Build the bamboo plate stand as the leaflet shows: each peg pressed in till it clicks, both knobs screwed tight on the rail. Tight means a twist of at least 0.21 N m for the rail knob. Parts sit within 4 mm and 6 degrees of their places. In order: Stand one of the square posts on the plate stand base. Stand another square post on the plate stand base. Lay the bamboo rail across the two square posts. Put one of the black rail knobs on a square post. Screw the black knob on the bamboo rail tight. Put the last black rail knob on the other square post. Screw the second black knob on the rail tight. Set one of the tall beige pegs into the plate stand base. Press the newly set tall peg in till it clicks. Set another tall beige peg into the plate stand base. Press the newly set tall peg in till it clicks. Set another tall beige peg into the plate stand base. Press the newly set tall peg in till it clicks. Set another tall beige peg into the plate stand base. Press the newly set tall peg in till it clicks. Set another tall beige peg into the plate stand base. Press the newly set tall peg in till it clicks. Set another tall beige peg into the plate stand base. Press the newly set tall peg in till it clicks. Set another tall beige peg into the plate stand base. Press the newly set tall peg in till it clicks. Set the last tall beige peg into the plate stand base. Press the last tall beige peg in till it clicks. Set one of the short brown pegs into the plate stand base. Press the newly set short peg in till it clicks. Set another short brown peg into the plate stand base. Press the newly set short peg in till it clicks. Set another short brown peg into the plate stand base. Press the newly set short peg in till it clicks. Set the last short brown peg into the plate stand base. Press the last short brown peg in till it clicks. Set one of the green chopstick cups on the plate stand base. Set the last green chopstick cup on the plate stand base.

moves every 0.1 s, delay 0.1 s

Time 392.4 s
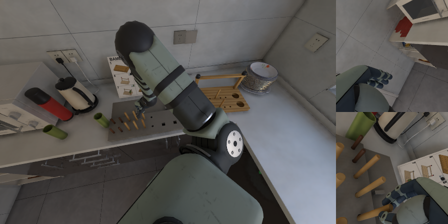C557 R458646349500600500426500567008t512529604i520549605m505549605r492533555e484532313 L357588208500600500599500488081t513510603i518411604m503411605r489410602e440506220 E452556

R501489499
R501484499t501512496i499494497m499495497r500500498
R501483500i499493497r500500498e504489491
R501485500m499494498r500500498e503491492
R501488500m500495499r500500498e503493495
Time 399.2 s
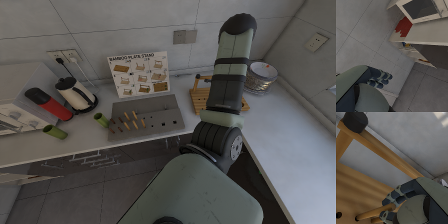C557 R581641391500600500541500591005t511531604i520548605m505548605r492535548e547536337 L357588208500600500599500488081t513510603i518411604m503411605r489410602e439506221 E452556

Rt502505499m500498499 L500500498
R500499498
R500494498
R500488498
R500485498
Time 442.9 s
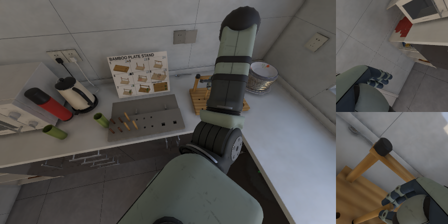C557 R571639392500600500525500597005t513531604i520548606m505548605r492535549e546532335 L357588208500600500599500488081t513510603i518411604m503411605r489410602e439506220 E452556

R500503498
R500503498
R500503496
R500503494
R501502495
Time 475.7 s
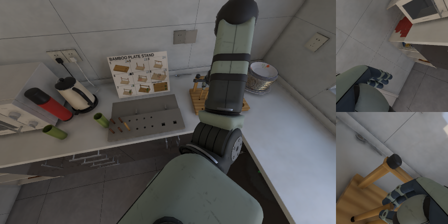C557 R560636389500600500525500597005t512531604i520550605m505548605r491535549e540528332 L357588208500600500599500488081t513510603i518411604m503411605r489410602e439506220 E452556

R500503498
hold
hold
R500500499t500506498r500500499
R501502499
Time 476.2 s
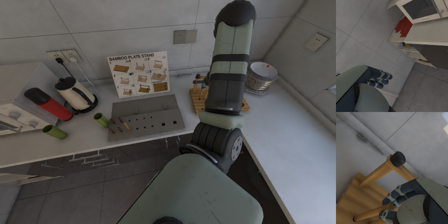C557 R560638389500600500525500597005t512531604i520550605m505548605r491535549e541529333 L357588208500600500599500488081t513510603i518411604m503411605r489410602e439506220 E452556

R501503499
R500502499
R500502499
R500503499
R500504498
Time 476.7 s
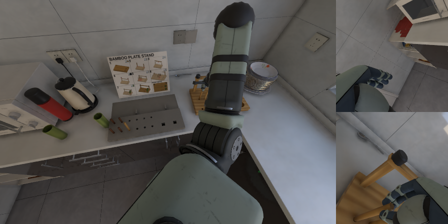C557 R561640389500600500525500597005t512531604i520549605m505548605r491535548e541530334 L357588208500600500599500488081t513510603i518411604m503411605r489410602e439506220 E452556

R499504498
R499502498
hold
hold
R500500498
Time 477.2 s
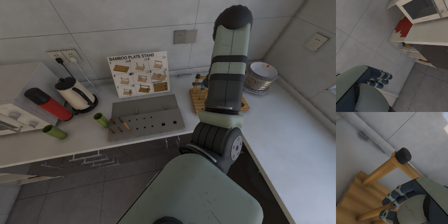C557 R560642389500600500525500597005t512531604i520549605m505548605r491535548e541532335 L357588208500600500599500488081t513510603i518411604m503411605r489410602e439506220 E452556

R500501499t501504499m500499500
Rt500501500i500499500
Rt500499500i500501500m500501500
hold
Rt500499500i500501500m500501500
Rt500499500i500501500m500502500
Rt500497500i500504500m500504500
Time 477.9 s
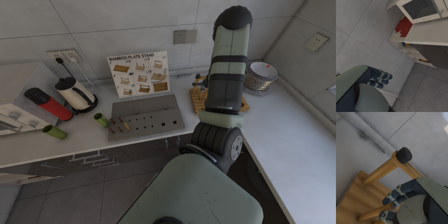C557 R560642389500600500525500597008t511530604i520551605m505549605r491535548e541532336 L357588208500600500599500488081t513510603i518411604m503411605r489410602e439506220 E452556

Rt501493500i500507500m500507500r500499502
Rt501490500i500509500m500510500r500499504
Rt501490500i500509500m500509500r500499505
Ri500505500r500499505
hold
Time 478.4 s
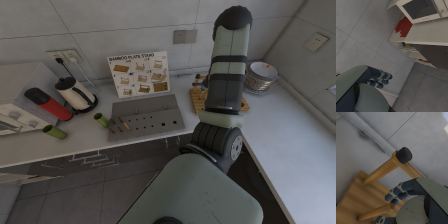C557 R560642389500600500525500597029t512519605i520561605m505560605r491534552e541532336 L357588208500600500599500488081t513510603i518411604m503411605r489410602e439506220 E452556

Rt500498500r500500502
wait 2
R500498498
R500497498
R501492499
R501486499
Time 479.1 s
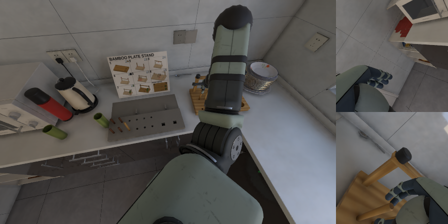C557 R560642389500600500525500597033t512517604i520562605m505562605r491534555e541532335 L357588208500600500599500488081t513510603i518411604m503411605r489410602e439506220 E452556

R501481503
R502480508
R503485513
R504493514
R503497509
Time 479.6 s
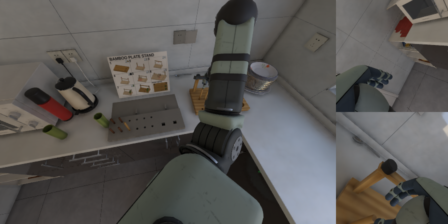C557 R561633394500600500525500597033t512517604i520562605m505562605r491534555e540527333 L357588208500600500599500488081t513510603i518411604m503411605r489410602e439506221 E452556

hold
hold
hold
hold
R500506499
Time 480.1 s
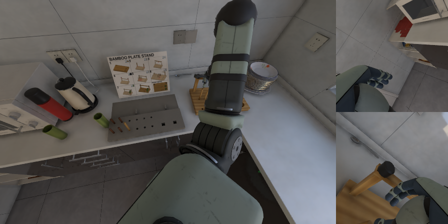C557 R562633395500600500525500597033t512517604i520562605m505562605r491534555e540528333 L357588208500600500599500488081t513510603i518411604m503411605r489410602e439506220 E452556

R499512499
R500513498
R500511499
R500511498
R501510498
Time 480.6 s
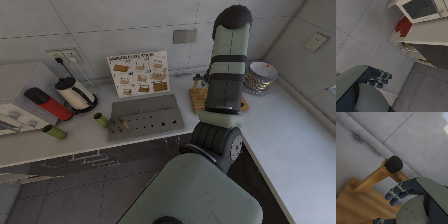C557 R562639395500600500525500597033t512517604i520562605m505562605r491534555e541532335 L357588208500600500599500488081t513510603i518411604m503411605r489410602e439506220 E452556

R501513497
R501515498
hold
hold
R502510498
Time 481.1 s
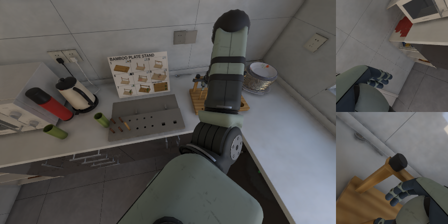C556 R562641396500600500525500597032t512517604i520562605m505562605r491534555e542534338 L357588209500600500599500488081t513510603i518411604m503411605r489410602e440506222 E452556

hold
R502509498t501498501
R502501498
R501491498t500499501i500498500m500499500
R492480497501497500500t500502500
R481472493501494500500t500506499i500497500m500498500r500500498
R468474488500492499500t500501500i500499500m500500501r500500501
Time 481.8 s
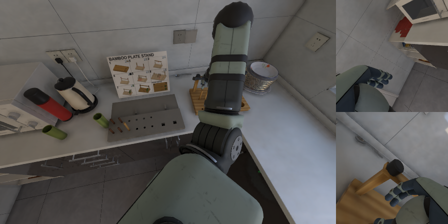C557 R559636394499600500522500598031t513518604i520561605m505561605r491534555e540530334 L357587208500600500599500488081t513510603i518411604m503411605r489410602e439506220 E452556

R457479484500489499500
R452486483500487500500i500501500
R450490483500486501500
R451493482500487500500
R452495480500487500500
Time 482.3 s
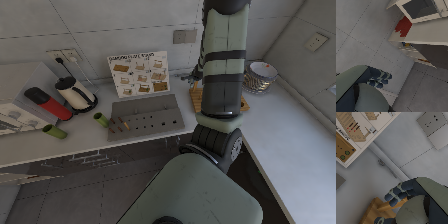C557 R535627387500600500500500600030t513518605i520560605m505561606r491534556e530520326 L357588208500600500599500488081t513510603i518411604m503411605r489410602e440506220 E452556

R452497478500487500500
R452498477500486500500
R452499476499486500500
R452499476499487501500
R452500475500487501500
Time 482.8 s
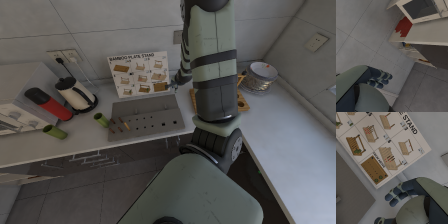C557 R508626375501600500475500597030t513518605i520561605m505561606r491534556e517516320 L357588208500600500599500488081t513510603i518411604m503411605r489410602e440506220 E452556

R454501474500487500500
R454502473500486500500
R455503472500486500500
R456503472500487501500
R456504471500487501500
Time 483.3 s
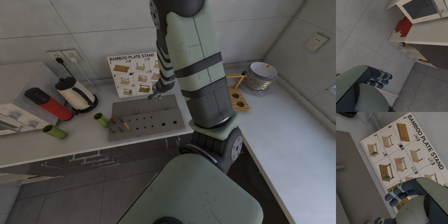C557 R482627361501600500451500587030t513518605i520561605m505561606r491534556e504515312 L357588208500600500599500488081t513510603i518411604m503411605r489410602e440506220 E452556

R457505470499486500500
R457506469499486500500
R458506469500487500500
R458508468500487501500
R460509468500486501500
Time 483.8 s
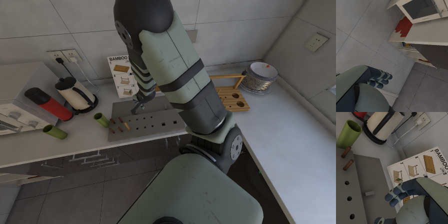C557 R458630345501600500431501572030t513518605i520561605m505561606r491534556e492518303 L357588208500600500599500488081t513510603i518411604m503411605r489410602e440506221 E452556

R461511468500486500500e486511497
R466512470500488500500e488512501
R472513475500490501500e488513504
R481513482500493501500e492513509
R490512490500496500500
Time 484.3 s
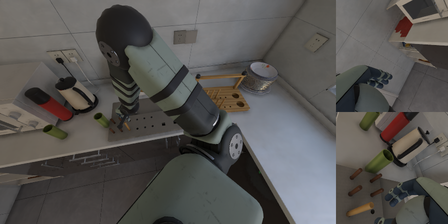C557 R439637329500600500416500555030t513518605i520561605m505561606r491534556e483524301 L357588208500600500599500488081t513510603i518411604m503411605r489410602e440506221 E452556

R497508496
R500502499
hold
hold
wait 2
R502500501
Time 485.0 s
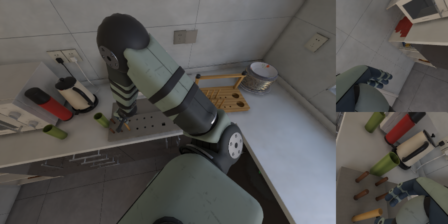C557 R437640328501600500415500553030t513518605i520561605m505561606r491534556e481527303 L357588208500600500599500488081t513510603i518411604m503411605r489410602e440506221 E452556

R503500501
hold
hold
hold
R500507499499499501500t500504500i500496500m500495500
R500514499t500507500i500493500m500492500
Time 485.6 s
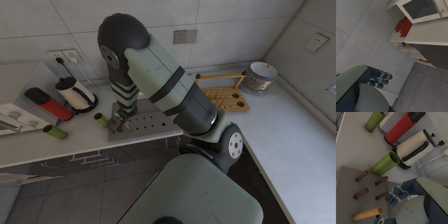C557 R437640328501600500415500553030t513518605i520561605m505561606r491534556e482527303 L357588208500600500599500488081t513510603i518411604m503411605r489410602e440506221 E452556

R500515499t500510500i500490500m500490499
R500511500t500508500i500495500m500494499
R501506499t500504500i500494500m500494500
Rt500503500i500497500m500498500
Rt500504498i500496499m500498499r500500499
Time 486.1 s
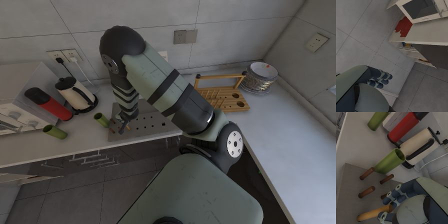C557 R437646328500600499415500552010t513528605i520551606m505550605r491534556e479532305 L357588208500600500599500488081t513510603i518411604m503411605r489410602e440506220 E452556

Rt500501500i500498500m500499500
Rt500502499m500498499
R501498500t501507498i499496499m500496499r500500499
R501494500t501513495i499494497m500494497r500500497
R502488500t501512496
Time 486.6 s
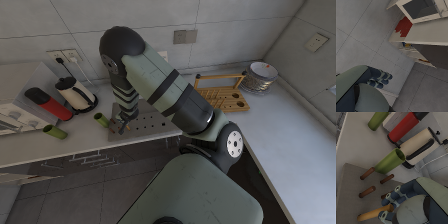C557 R437646328500600499415500552006t513530604i520548606m505548605r491534555e479532305 L357588208500600500599500488081t513510603i518411604m503411605r489410602e440506220 E452556

R502484500i499495498
R501483500r500500498
R501485500t501512496m500494497r500500498
R501489500t501511496i499494498r500500498
R501494500r500501498
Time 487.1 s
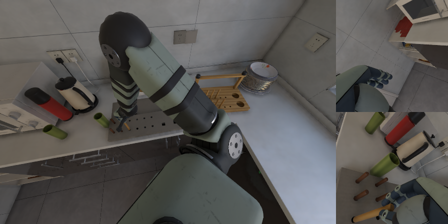C557 R437639328500600499415500552004t513531604i520547605m505548605r491534551e483526303 L357588208500600500599500488081t513510603i518411604m503411605r489410602e440506221 E452556

Rt500510497i499495498m499494498r500501498
hold
Rt500509497m499495498r500501498
R502498500t500508498i499497499
R504492503500501500500t500507498m500496498
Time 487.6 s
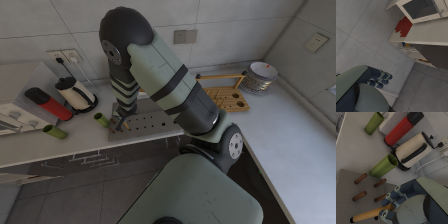C557 R437637328500600499415500552004t513531604i520547605m505548605r491535548e483525303 L357588208500600500599500488081t513510603i518411604m503411605r489410602e440506221 E452556

R507486508500502500500r500501499
R515484519500505500500t500506498
R523485529500508500500i499497499m500497498
R531487536500510500500
R536490539500511500500i499498499r500500501
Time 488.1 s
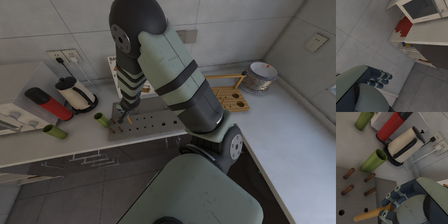C557 R443631336500600499419500558004t513531604i520547605m505548605r491536547e490520305 L357588208500600500599500488081t513510603i518411604m503411605r489410602e440506221 E452556

R539492538500511500500
R541493536500511500500
R544493534501512500500t500505498
R546494531501512500500r500499500
R547495528500512500500
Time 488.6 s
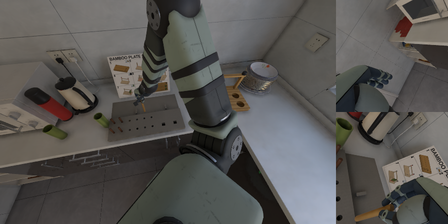C557 R464627356500600499433500574005t513531604i520548605m505548605r491536547e504517314 L357588208500600500599500488081t513510603i518411604m503411605r489410602e440506220 E452556

R548497525500511500500
R550497524501512500500
R552497521500512500500
R553497517500512499500
R554498514500512499500
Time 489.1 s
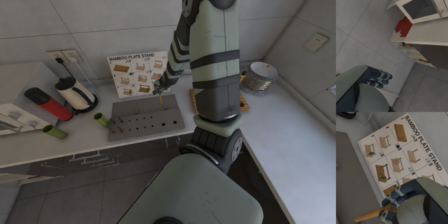C557 R491625369499600499451500587005t513531604i520548605m505548605r491536547e520515319 L357588208500600500599500488081t513510603i518411604m503411605r489410602e440506220 E452556

R554498510500513500500
R554499507500513500500e517499501
R554501504500512500500e502500501
R555501502501512499500e498502503
R555501498501512499500e500504504
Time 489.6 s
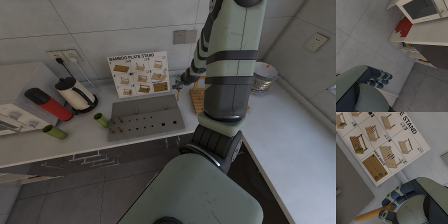C557 R520625375499600499473501596005t513531604i520548605m505548605r491536547e531515321 L357588208500600500599500488081t513510603i518411604m503411605r489410602e439506220 E452556

R555502494500513500500e501506507
R554504491500513500500e506507509
R553505488500512500500e510509511
R548508486500511500500e511512512
R541510487500510500500e515511510
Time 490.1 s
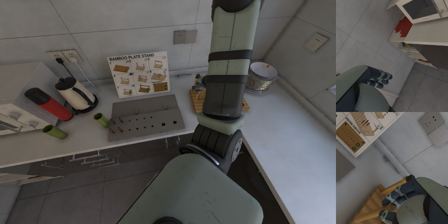C557 R550627372500600500496500600005t513531604i520548605m505548605r491536547e534518324 L357588208500600500599500488081t513510603i518411604m503411605r489410602e439506220 E452556

R527511489500507500500t499505499
R515510493500504500500
R507506496500502499500
hold
Rt499504499i500498500r500500501
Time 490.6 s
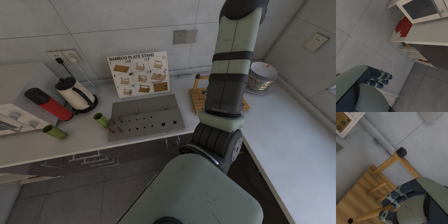C557 R563633367500600499508501600005t512530604i520547605m505548605r491536547e540522328 L357588208500600500599500488081t513510603i518411604m503411605r489410602e439506220 E452556

R500499498t499503499i500499500m501498500
R500501498r500500502
R499506497
R497511497
R498513497
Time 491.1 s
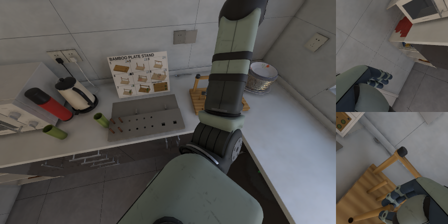C557 R563634367500600500508500600006t512530604i520547605m506549605r491536549e541523329 L357588208500600500599500488081t513510603i518411604m503411605r489410602e439506221 E452556

R500510498
R500505498
hold
hold
hold
Rt501504499m499497498
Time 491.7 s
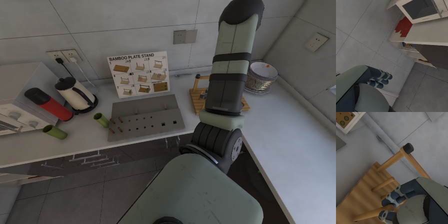C557 R562639366500600499508501600006t512530604i520547605m506549605r491536550e542526331 L357588208500600500599500488081t513510603i518411604m503411605r489410602e439506220 E452556

R499499499
R499499498
hold
hold
hold
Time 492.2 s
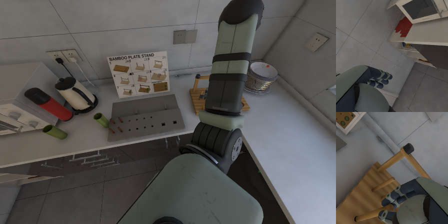C557 R562638366500600499508501600005t513530604i520548605m505548605r491536550e542526331 L357588208500600500599500488081t513510603i518411604m503411605r489410602e439506220 E452556

R500501499
R499503499
R499504498
R500504499
R501505499
R502505499
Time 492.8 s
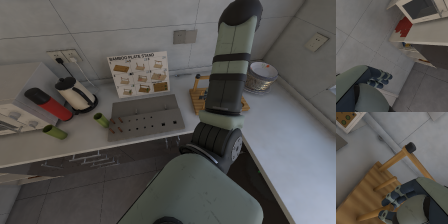C557 R562640366500600499508501600005t513530604i520548605m505548605r491536550e543528332 L357588208500600500599500488081t513510603i518411604m503411605r489410602e439506220 E452556

hold
R501500499
hold
hold
R500501499
R500502499t500503499m500499500
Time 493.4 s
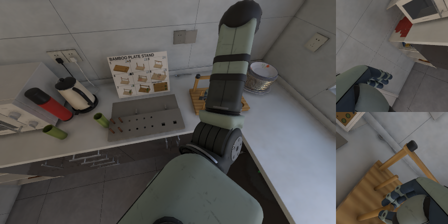C557 R562642366500600499508501600005t513530604i520548605m505548605r491536550e544529333 L357588208500600500599500488081t513510603i518411604m503411605r489410602e439506220 E452556

R501501498500500501500t500501500i500499500
Rt500499500i500501500m500501500
R500499499
R500499499t500499500i500502500m500501500
Rt500499500m500502500
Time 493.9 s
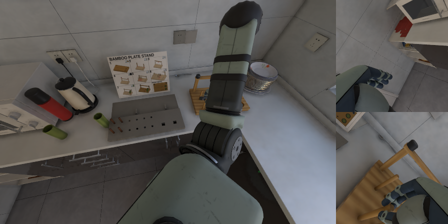C557 R562642366499600499508501600007t513529604i520548605m505549605r491536550e544529333 L357588208500600500599500488081t513510603i518411604m503411605r489410602e439506221 E452556

Rt500497500i500503500m500504500
Rt500493500i500507500m500507500r500499502
Rt500490500i500510500m500510500r500499504
Rt500491500i500510500m500509500
Rt500494500r500499503
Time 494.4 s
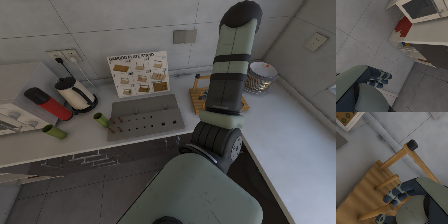C557 R562642366499600499508501600024t513521605i520557605m505558605r491535552e544529333 L357588208500600500599500488081t513510603i518411604m503411605r489410602e439506220 E452556

Rr500499502
hold
Rr500500501
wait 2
R500498499
R500493499
R501488499
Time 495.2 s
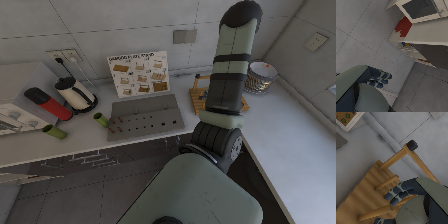C557 R562642366499600499508501600033t513517605i520562605m505562605r491534555e544529333 L357588208500600500599500488081t513510603i518411604m503411605r489410602e439506220 E452556

R501482503
R501480508501500500500
R501485513
R502492513
R502497508
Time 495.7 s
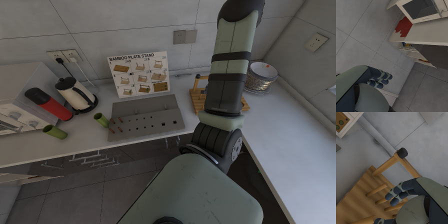C557 R563634371499600500508500600033t513517605i520562605m505562605r491534555e541524330 L357588208500600500599500488081t513510603i518411604m503411605r489410602e439506221 E452556

R501499502
hold
hold
R499505499
R499511499
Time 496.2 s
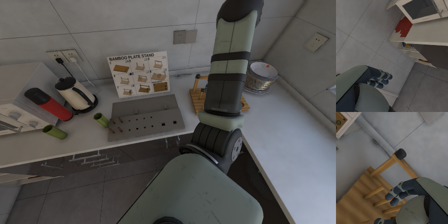C557 R563634373499600500508500600033t513517605i520562605m505562605r491534555e540524330 L357588208500600500599500488081t513510603i518411604m503411605r489410602e439506220 E452556

R500513499
R500511499
R501511498
R501511498
R501513498
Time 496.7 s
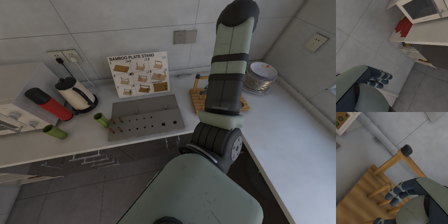C557 R563640373499600500508500600032t513517604i520562605m505562605r491534555e542528333 L357588208500600500599500488081t513510603i518411604m503411605r489410602e439506221 E452556

R501513500
R501511499t500499500
hold
Rt500498501
hold
R502509499t500497502
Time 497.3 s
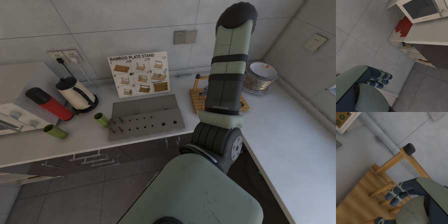C556 R563641374500600500508500600031t513518603i520562605m505562605r491534555e543530335 L357588209500600500599500488081t513510603i518411604m503411605r489410602e439506222 E452556

R502501499t499496502
R501493499t500497501i500499500m501499500
R492486499501498500500t500502500
R481482498501495500500t501507499i500497500m500497500r500500498
R466485497501492500500t501507499
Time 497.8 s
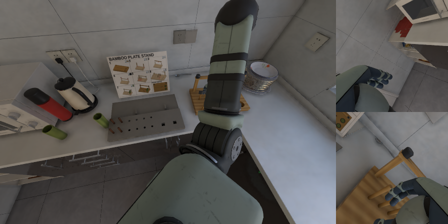C557 R560637372499600499505501600032t512517605i520561605m506561605r491534555e540527332 L357587208500600500599500488081t513510603i518411604m503411605r489410602e439506220 E452556

R455490497501490499500t500499500i500500501m500500501r500500501
R449495498500489499500t500497500i500501500
R447498498500488500500m500501500
R446499496500488500500t500499500
R447500494500488500500
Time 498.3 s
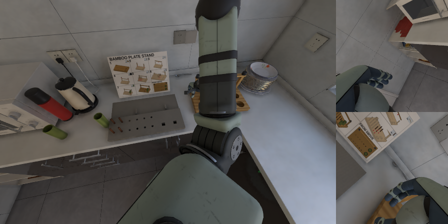C557 R534634372500600500485500599030t513518604i520560605m505561605r491534556e527522328 L357588208500600500599500488081t513510603i518411604m503411605r489410602e440506220 E452556

R447501493500488501500
R446501492500488501500
R446502491500488500500
R446503491500488500500
R447504490500488500500
